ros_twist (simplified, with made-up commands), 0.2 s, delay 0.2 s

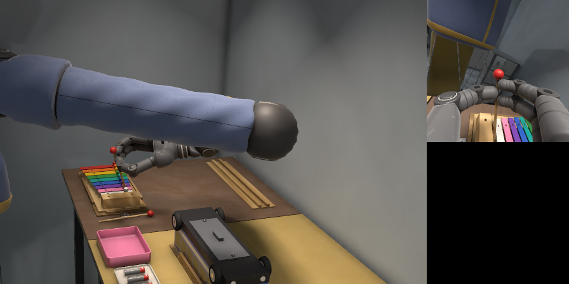R 525 -100 173, -68 71 -20, 60 69 40, 0, tips 0 -11 158, 15 9 160, -15 9 159. Base. Camera -456 -1258 719, 74 60 -31, 65 -76 6

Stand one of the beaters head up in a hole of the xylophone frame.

twist: {linear: {x: -0.002, y: 0.024, z: 0.012}, angular: {x: -0.22, y: 0.66, z: -0.05}}
gripper: {position: 0.000}
thumb: {thumb_x: 0.000, thumb_y: 0.000, thumb_z: 0.000}
index: {index_x: 0.000, index_y: 0.000, index_z: 0.000}
middle: {middle_x: 0.000, middle_y: 0.000, middle_z: 0.000}
cmd_vel: {linear: {x: 0.000, y: 0.000}, angular: {z: 0.00}}
